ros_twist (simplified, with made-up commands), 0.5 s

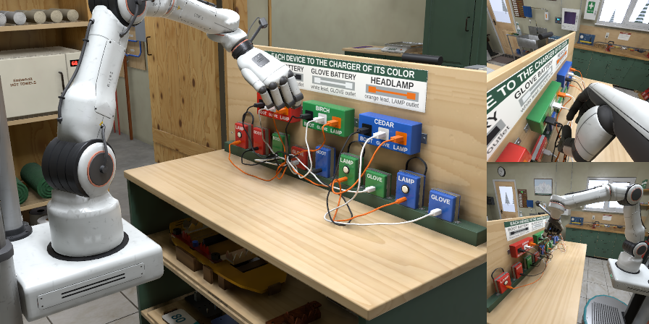R 705 100 236, 45 3 -89, -4 -100 -6, 3, tips 25 49 155, 25 84 157, 9 62 106, -14 58 94, -31 56 84. Base. Camera -312 -1111 570, 55 78 -30, 81 -58 -2

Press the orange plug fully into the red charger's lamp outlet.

twist: {linear: {x: 0.021, y: 0.172, z: -0.025}, angular: {x: 0.05, y: 0.01, z: 0.00}}
gripper: {position: 0.003}
thumb: {thumb_x: 0.000, thumb_y: 0.000, thumb_z: 0.000}
index: {index_x: 0.000, index_y: 0.000, index_z: 0.000}
middle: {middle_x: 0.000, middle_y: 0.000, middle_z: 0.000}
ring: {ring_x: 0.000, ring_y: 0.000, ring_z: 0.000}
little: {little_x: 0.000, little_y: 0.000, little_z: 0.000}
cmd_vel: {linear: {x: 0.000, y: 0.000}, angular: {z: 0.000}}
